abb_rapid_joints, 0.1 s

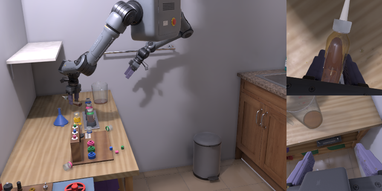R joints 0 65 -38 116 -24 -21 53, 404 -240 173, 48 43 -76, 67 -74 0, 94. L joints 30 24 -38 69 -62 -52 -91, 528 206 78, 17 -4 -99, -2 -100 4, 39. Torso joints 657. Base. Camera -899 1491 717, 53 -79 -31, -84 -55 -3
T_ROB_R: MoveAbsJ [-0.2,64.6,-38.2,116.2,-24.5,-20.6,52.7], vmax, fine, tool0;
T_ROB_R: g_MoveTo 94.0;
T_ROB_L: MoveAbsJ [30.3,23.9,-38.2,68.7,-62.3,-52.1,-90.7], vmax, fine, tool0;
T_ROB_L: g_MoveTo 39.4;
Set_torso [657.1];
Set_base [0.0,0.0,0.0];

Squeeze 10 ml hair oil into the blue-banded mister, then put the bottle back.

T_ROB_R: MoveAbsJ [-0.2,64.7,-38.1,116.2,-24.6,-20.5,52.7], vmax, fine, tool0;
T_ROB_L: MoveAbsJ [39.8,19.3,-46.5,52.2,-65.0,-48.4,-107.8], vmax, fine, tool0;
T_ROB_L: g_MoveTo 37.2;
Set_base [0.1,0.1,0.0];
